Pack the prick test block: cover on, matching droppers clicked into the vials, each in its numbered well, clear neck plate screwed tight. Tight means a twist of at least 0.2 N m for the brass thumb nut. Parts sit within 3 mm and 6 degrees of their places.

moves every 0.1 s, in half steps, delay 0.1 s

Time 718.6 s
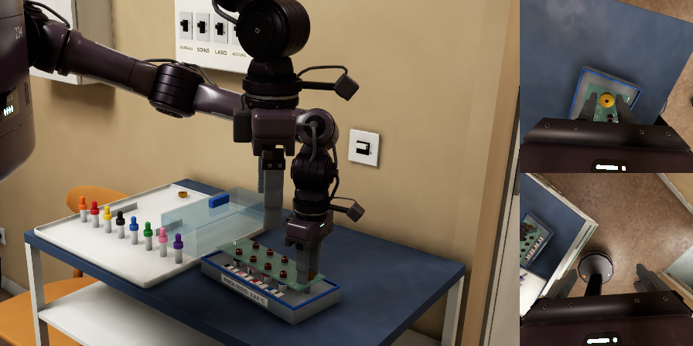C518 R503569422500600500505500400110e445483376 L525639508500600500473500404034e458554535

L494498501500462500500
hold
hold
L496498501500502498466
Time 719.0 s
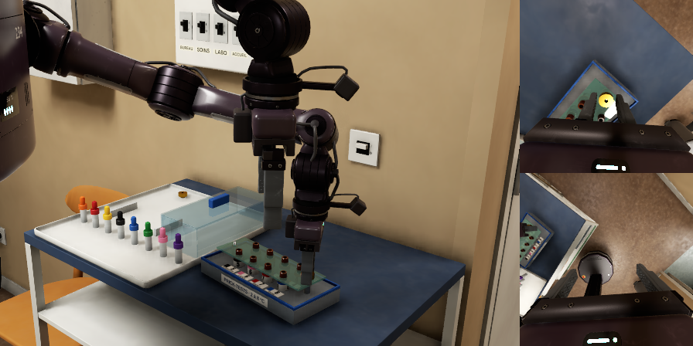C518 R503569422500600500505500400110e445483376 L525639508500600500482500402034e458555535

hold
hold
hold
hold
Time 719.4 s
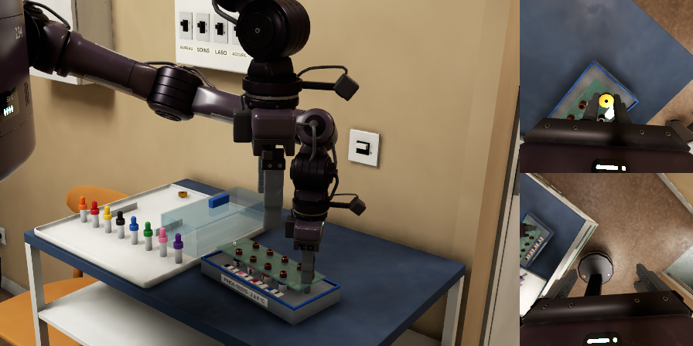C518 R503569422500600500505500400110e445483376 L525640508501600500482500402024e458555536

hold
L494498501500522500500
L494498501500562500500
L494498501500590500500
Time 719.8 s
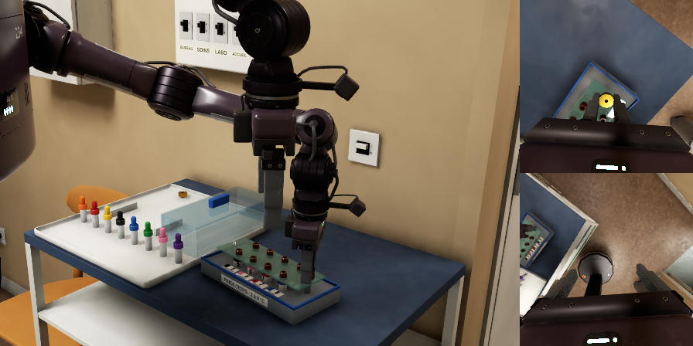C518 R503569422500600500505500400110e445483376 L525640508501600500452500412024e458554536

L496498501500598500500
L496498501500598500500
L496498501500598500500e510478488
L496498501500598500500
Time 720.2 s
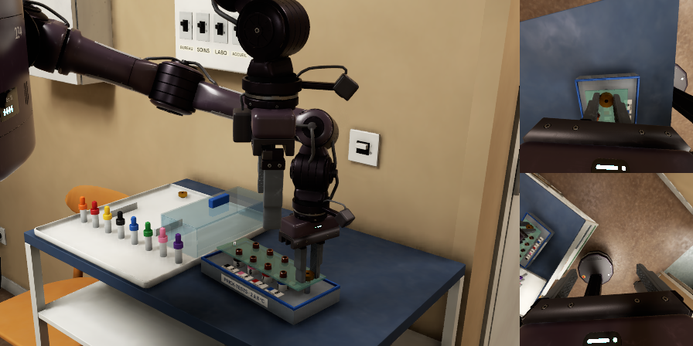C518 R503569422500600500505500400110e445483376 L525640508500600500405500469024e459551536

L494498501502598500500
L494498501502598500500
L494498501502600500500
L494498501500600500500
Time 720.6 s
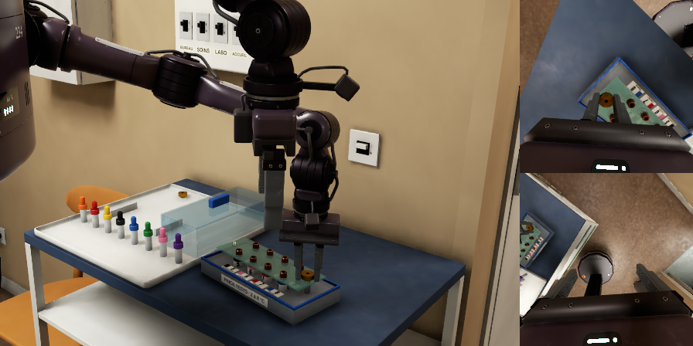C518 R503569422500600500505500400110e445483376 L525640508500600500406500534024e460548537

L496498501500598500500
L496498501500598500500
L496496501500598500500
L496496501500598498500
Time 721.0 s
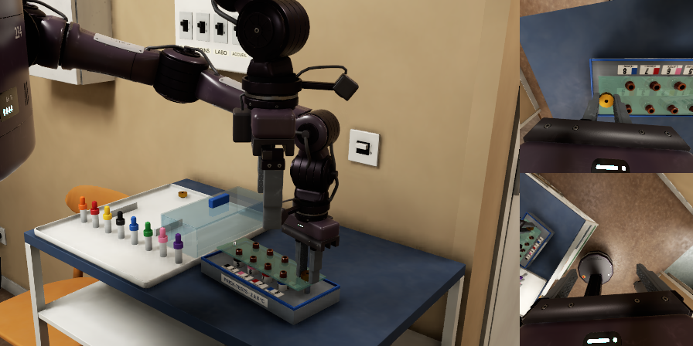C518 R503569422500600500505500400110e445483376 L525640508500600500454500589024e461545536

L496496501500598498500
L494496501500598500500
L496496501500598500500
L496496501502600498500
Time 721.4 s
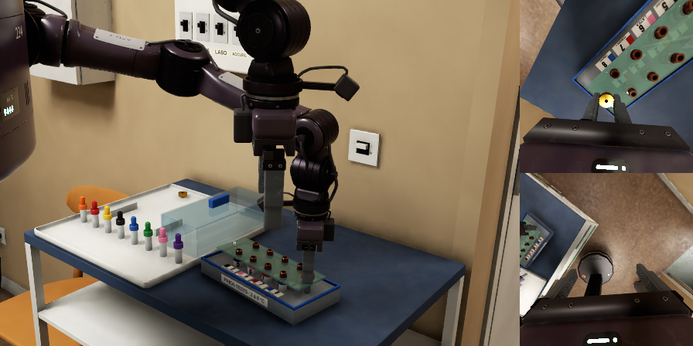C518 R503569422500600500505500400110e445483376 L525640508500600500536500593024e462542536

L496496501500600498500
L494496501500592500500
L494496501500582500500
L494496501500568500500
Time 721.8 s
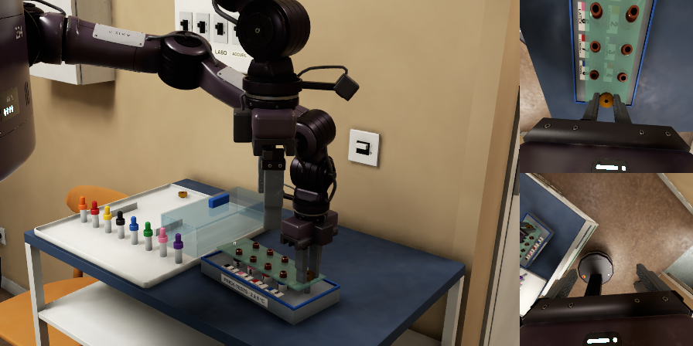C518 R503569422500600500505500400110e445483376 L525640508500600499586500551024e462538536

L496496501502552500500
L496496501502540500500
L496498501500534500500
L496498501500524500500
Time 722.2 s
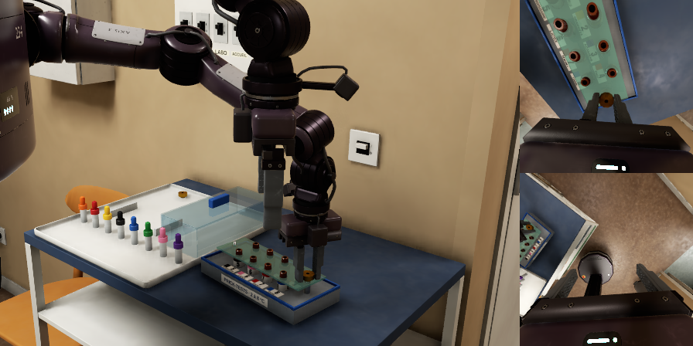C518 R503569422500600500505500400110e445483376 L525640508500600500596500528026e463536535

hold
L494498501500504498500
hold
hold
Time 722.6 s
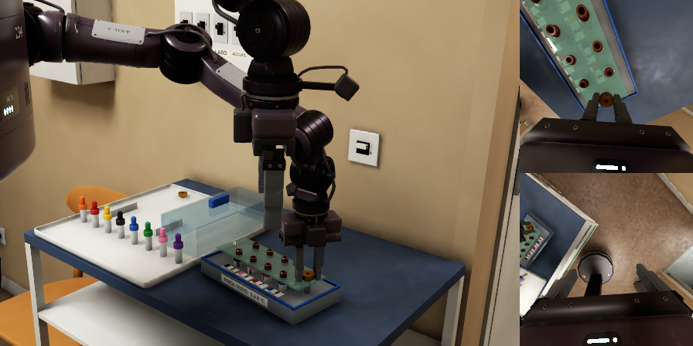C518 R503569422500600500505500400110e445483376 L525640508501600500597499523026e463536535

hold
hold
L494498501500502500510
L494498501500500500508
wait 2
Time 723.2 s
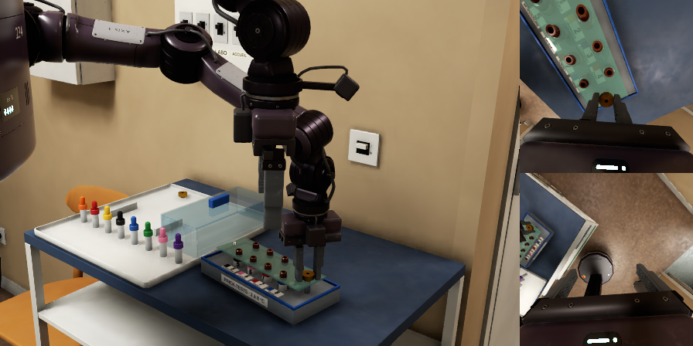C518 R503569422500600500505500400110e445483376 L524640508500600500597500523034e463536535

hold
hold
L498498502
hold
hold
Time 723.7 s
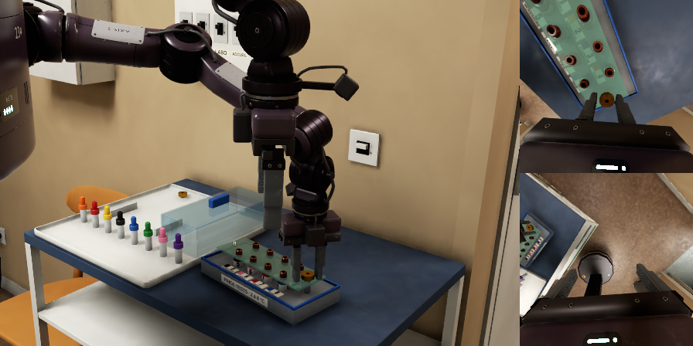C518 R503569422500600500505500400110e445483376 L525640508501600500597499523034e463536535

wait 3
L495498505
L493498506
hold
hold
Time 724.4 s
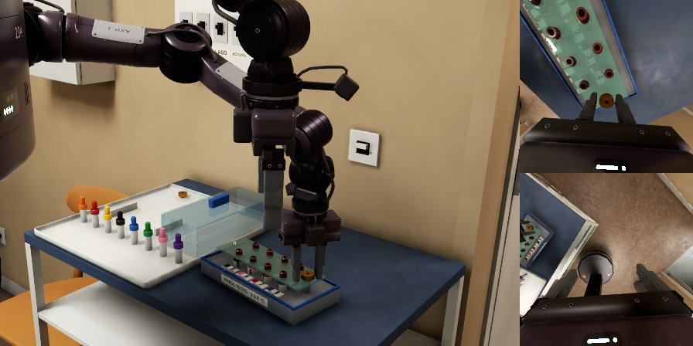C518 R503569422500600500505500400110e445483376 L524640508500600500597499523034e463535536

hold
L496498501500460500500
L496498501498420500500
L496500501498406500500
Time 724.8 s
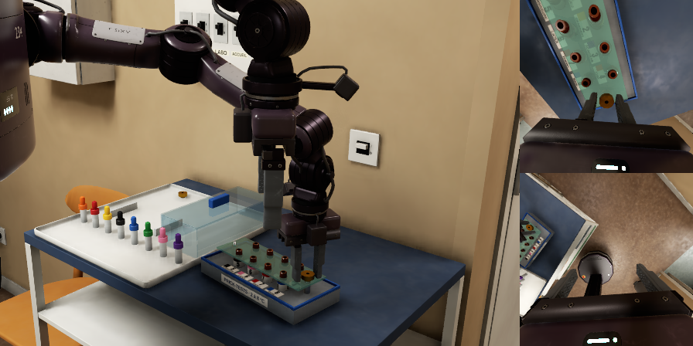C518 R503569422500600500505500400110e445483376 L524640508500600500586500551034e462537537

L497500503500404500500
L494500501500404500500
L496498501500404500500
L496498501500404500500
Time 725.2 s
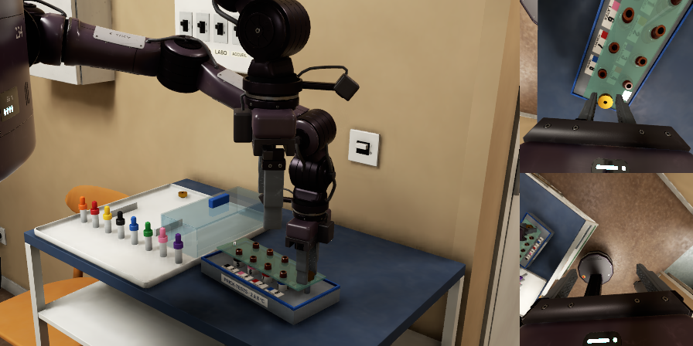C518 R503569422500600500505500400110e445483376 L525640508500600500521500598034e461542537

L494498501500404500500
L494498501500404500500
L496498501500404500500
L496498501500404500500
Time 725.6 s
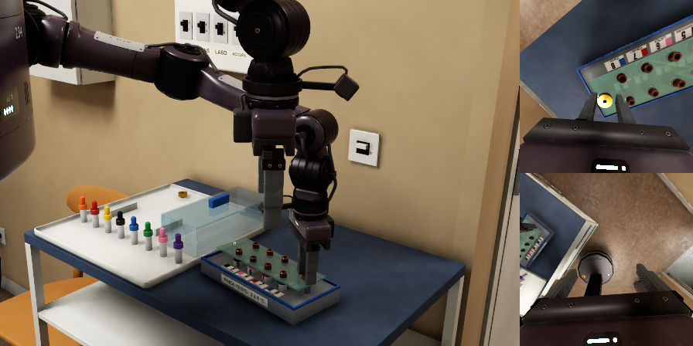C518 R503569422500600500505500400110e445483376 L525640509500600500458500591034e460545537

L494498501500404500500
L494498501500404500500
L496498501500410500500
L496498501500446500500
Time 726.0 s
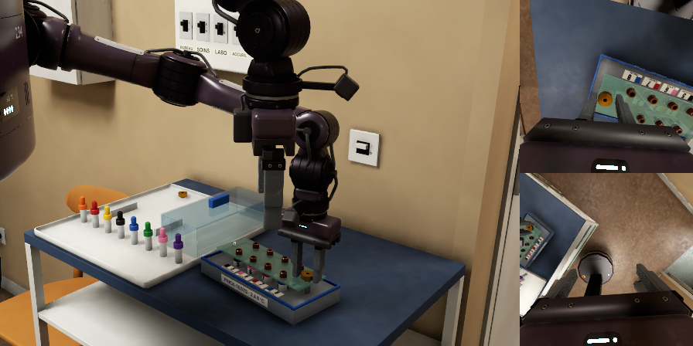C518 R503569422500600500505500400110e445483376 L525640508500600500409500540034e460549537

L494498501500482500500
hold
hold
L495480503500500498504
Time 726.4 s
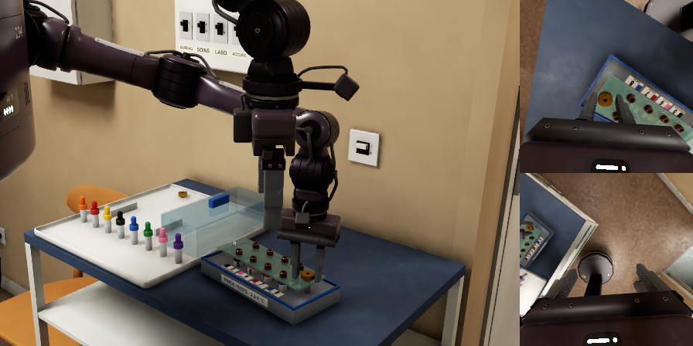C518 R503569422500600500505500400110e445483376 L524640508500600500406500533034e459549537

L492460508
L480450531e496474546
L468448558500498500500e487462572
L457456581500496500500e476456587
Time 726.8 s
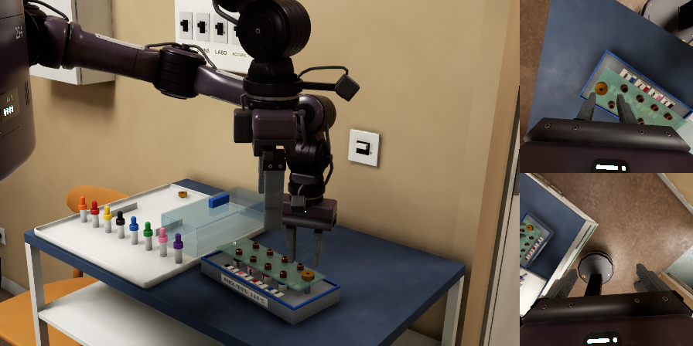C518 R503570422500600500505500400110e445483376 L521630515501600500405501532038e457544550

L447468592498496502500e468452587
L445478594498496502500e461450581
L448482596e455452574
L448486596500498500500e453454566
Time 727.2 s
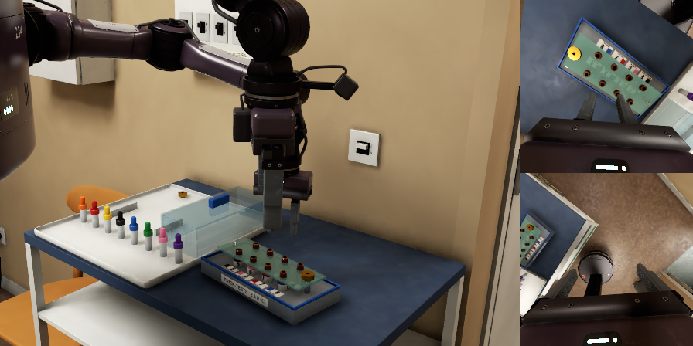C518 R503569422500600500505500400110e445483376 L510625536501600500404501529038e448533569

L445488594500496500500e450468562
L445490594
L446494596500498502500
L448496596500498502500
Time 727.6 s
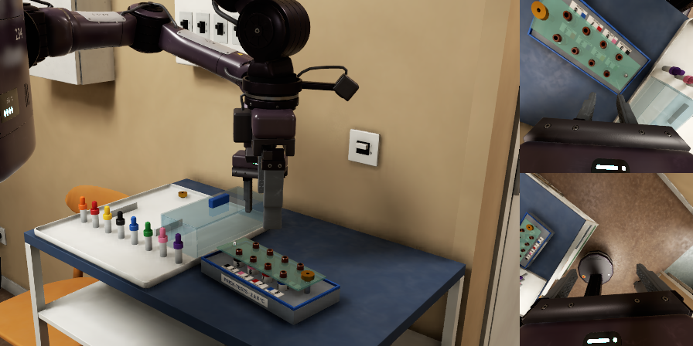C518 R503569422500600500505500400110e445483376 L498623557501600500404501527038e433528583

L448496596500498500500
L448498596500496500500
L447498594
L447500594500498500500
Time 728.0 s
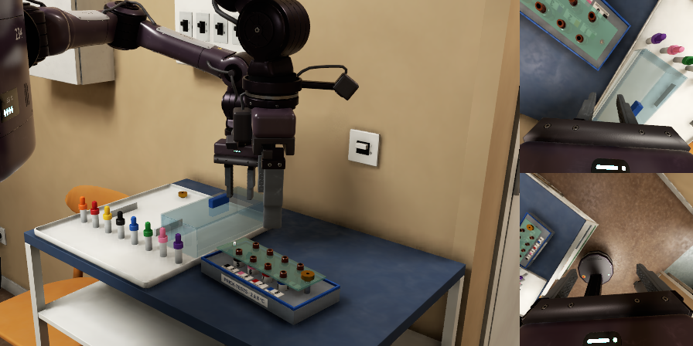C518 R503569423500600500505500400110e445483376 L485623581500600499403501525038e418528592

L447502594502496500500e449496520
L447504594e456496514
L447504594500498500500
L447506594500498500500
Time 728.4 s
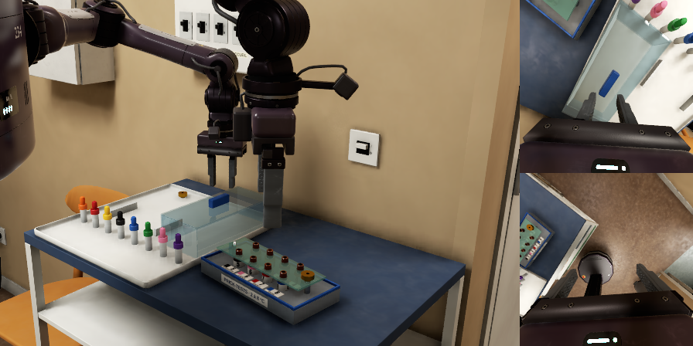C518 R503569423500600500505500400110e445483376 L475624600500600499403501523038e406528596

L447508594500496500500
L449510591
L449510593502498500500
L449512593502496500500
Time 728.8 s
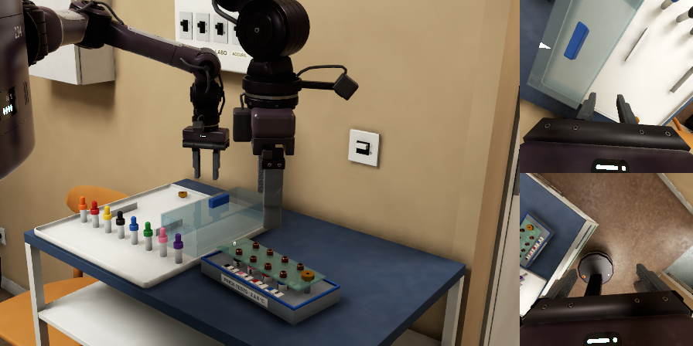C518 R503569423500600500505500400110e445483376 L464627621501600499402501521038e399529597

L447516592
L449520591502498500500
L450524589502496500500
L455530582
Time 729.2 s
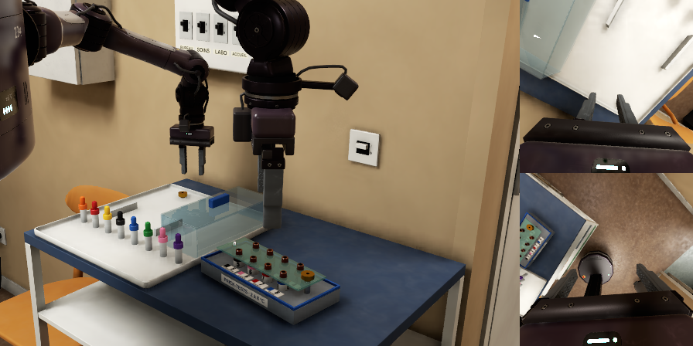C518 R503569423500600500505500400110e445483376 L453632642500600500402501519038e402531597

L460532570500498500500
L470530550500498500500
L480526529502498500500
L489520513
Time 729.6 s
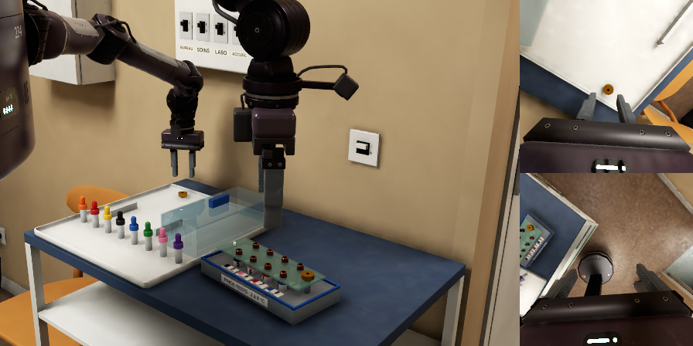C518 R503569423500600500505500400110e445483376 L446640654500600499401500517038e411537594

L493514506502498500500
L494508501
L497506497
L497502497
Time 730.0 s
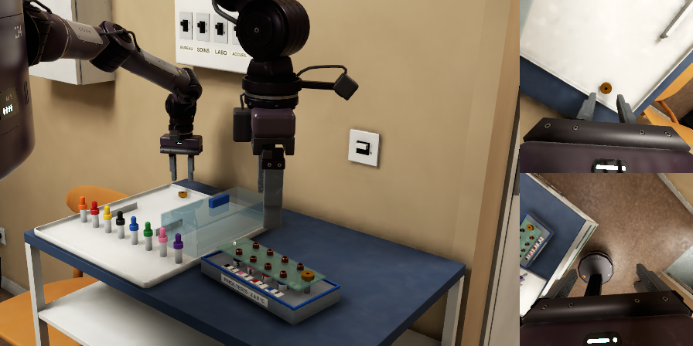C518 R503569422500600500505500400110e445483376 L446642655501600500401501516038e413540593

hold
hold
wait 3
L496496493
L498494490
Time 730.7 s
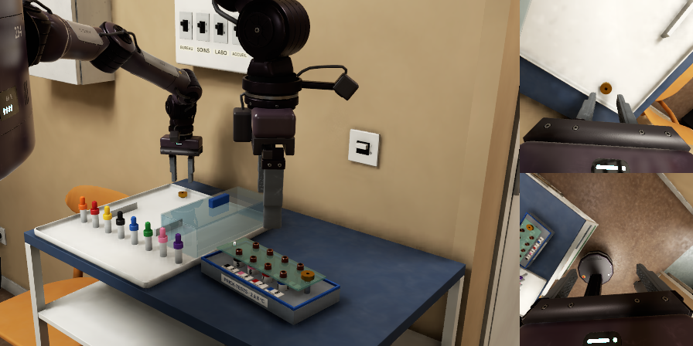C518 R503569423500600500505500400110e445483376 L446642655501600500401501516038e413540593

hold
hold
hold
L499510494
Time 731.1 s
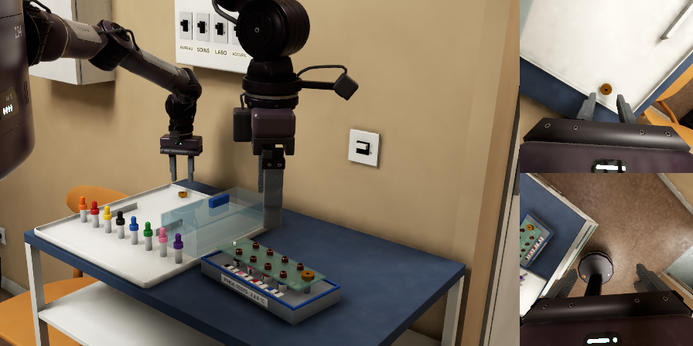C518 R503569423500600500505500400110e445483376 L446642655501600500401501516038e412539593

L499522494e517516492
L498530492
L496532493
L497530495
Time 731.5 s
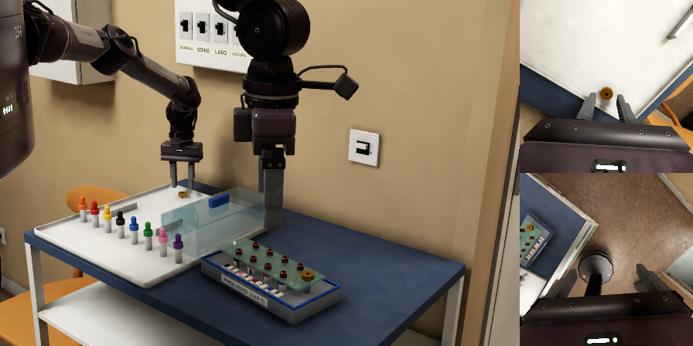C518 R503569423500600500505500400110e445483376 L446649654500600500401500516038e414543592

L497524497
L497516497
L497510495
hold
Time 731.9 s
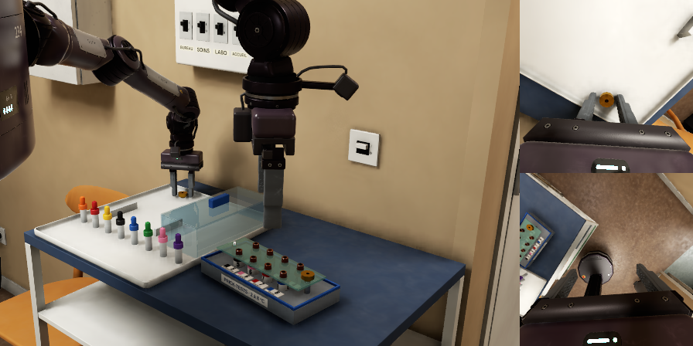C518 R503569423500600500505500400110e445483376 L446653654500600500401501516038e416548590

hold
L497496497500500500462
hold
hold
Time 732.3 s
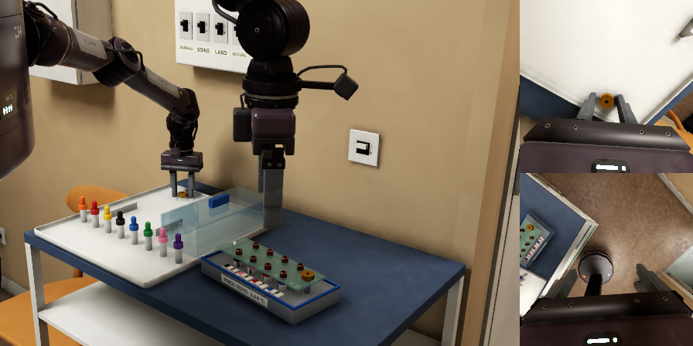C518 R503569423500600500505500400110e445483376 L446653654500600499401500516038e416548589

hold
hold
hold
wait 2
L498480492500492500500
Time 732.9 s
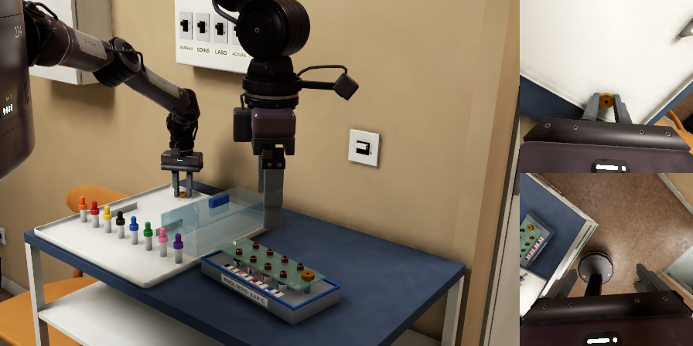C518 R503569423500600500505500400110e445483376 L446653654500600500401500516025e416548589

L501460485500484500500
L506446470500476500500
L511440450500468500500
L518438434500464500500
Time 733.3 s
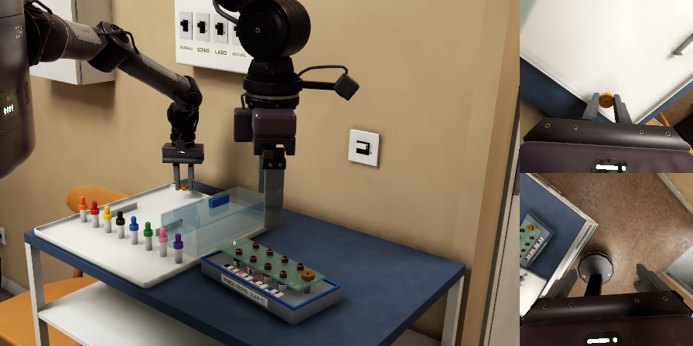C518 R503569423500600500505500400110e445483376 L449643648501600500400501498025e407537595

L523444427500464500500
L527452420498464500500
L529460418498462500500
L532464413498462500500
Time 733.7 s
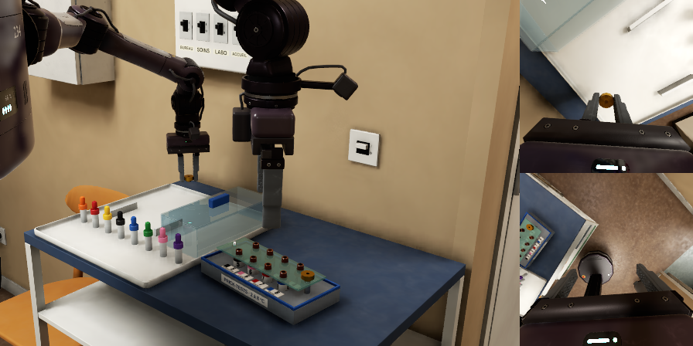C518 R503569422500600500505500400110e446483376 L455633632501600500405501470025e396531597

L531466411498462500500
L531470411500462500500
L531472409500464500500
L531476409498464500500
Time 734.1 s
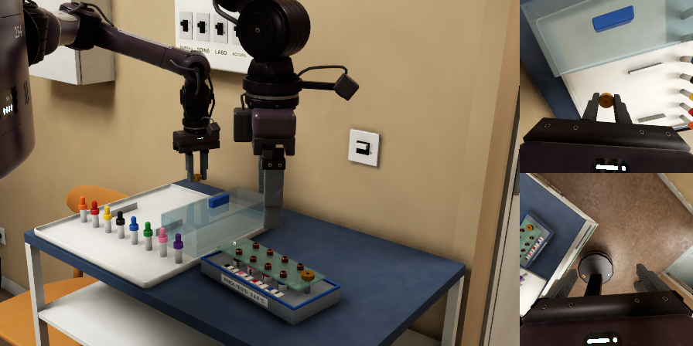C518 R503569422500600500505500400110e446483376 L462626612500600501417501445025e395529598

L533478409498462500500
L533482409500462500500
L532484407500462500500
L531488409500462500500
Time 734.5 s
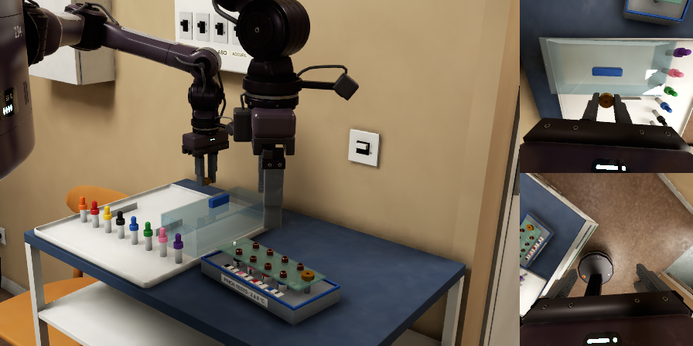C518 R503569423500600500505500400110e446483376 L471622590500600500439500421025e400530597

L531490409498462500500e551502491
L531494409498462500500e557500487
L531496411500462500500
L530502413500462500500
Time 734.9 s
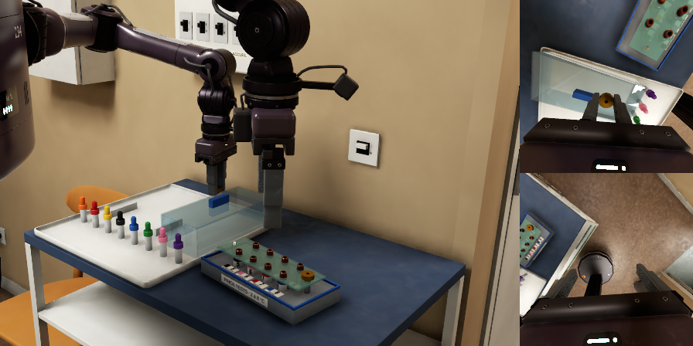C518 R503569422500600500505500400110e445483376 L478621573500600500461500408025e411531595

L529508418500464500500
L528514422500464498500
L524520425498462498500
L522528434498464500500
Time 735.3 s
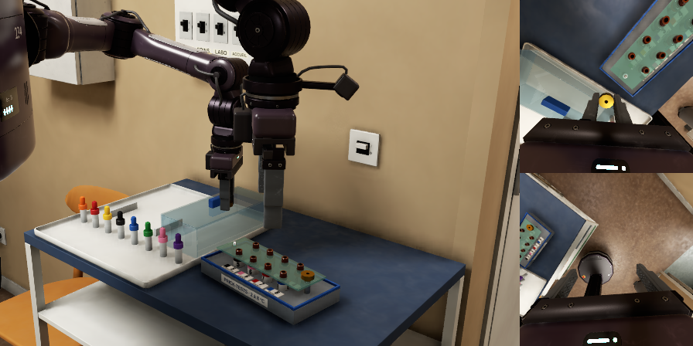C518 R503569422500600500505500400110e445483376 L484625556500600500488500401025e422534590

L517532447500468500500
L511532465500476500500
L503528479500482500500
L502522491500488498500e516506488
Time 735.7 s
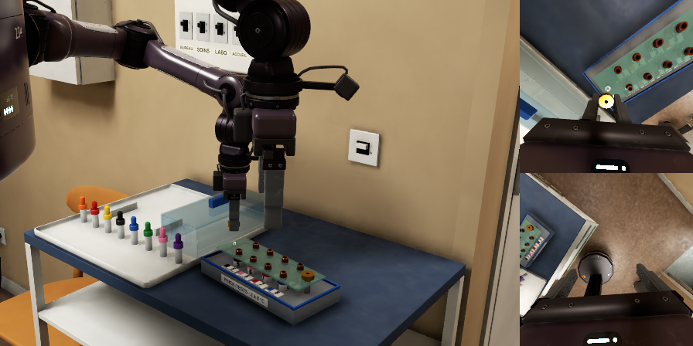C518 R503569422500600500505500400110e445483376 L488633547500600500509500400025e429539585

L499516496500494498500
L500508498500496498500
L496506499
L498502498500498500500
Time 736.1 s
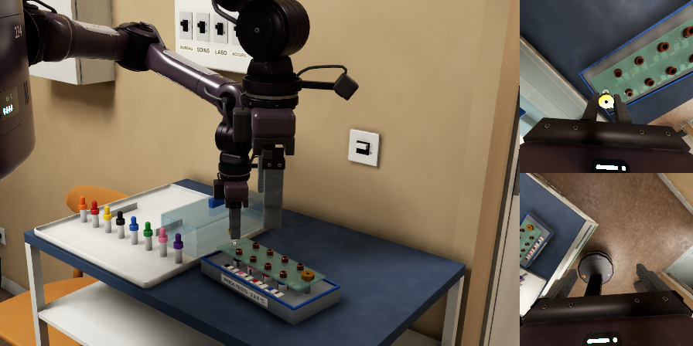C518 R503569422500600500505500400110e445483376 L488635547500600499512499401025e430539585

hold
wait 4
L498498500
hold
L498500500
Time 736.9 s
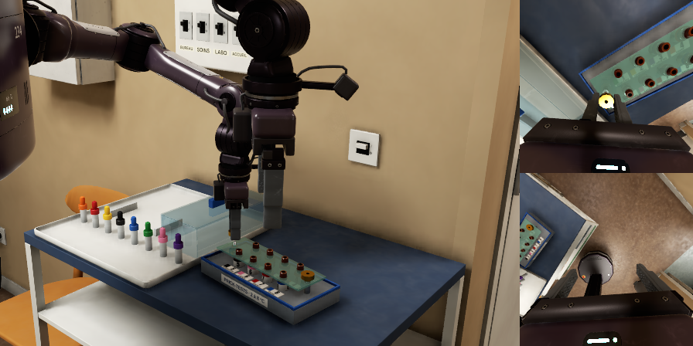C518 R503569422500600500505500400110e445483376 L488635547500600499512499401025e430539585

hold
L498498498
hold
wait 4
L498504498502500500500
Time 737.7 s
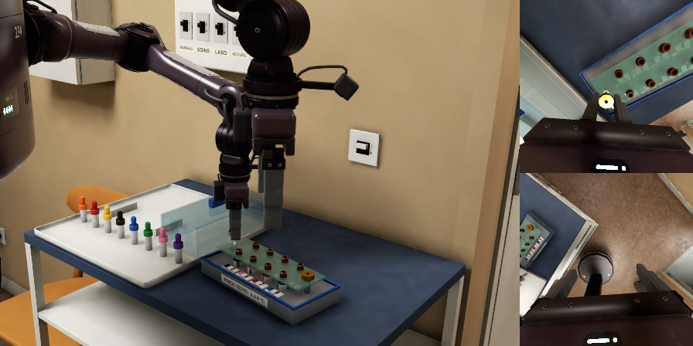C518 R503569422500600500505500400110e445483376 L488636547500600499512499401025e430539585

L498508498
L498510498
L498510498
L498510498
